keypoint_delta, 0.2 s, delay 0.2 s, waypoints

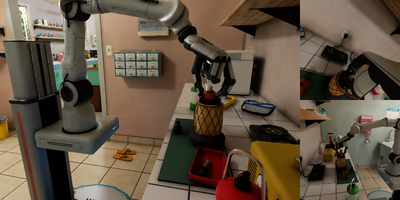R 206 147 629, 1 100 -1, 85 -1 -52, 37, tips 15 37 175, 33 95 178, 8 96 178, -14 61 79, -31 59 72. Base. Camera 342, 0 27 96, 100 1 0

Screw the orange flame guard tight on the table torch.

R500500500496500502504500499t499499501i500501500m500501500r500500500l501500500 B500500500
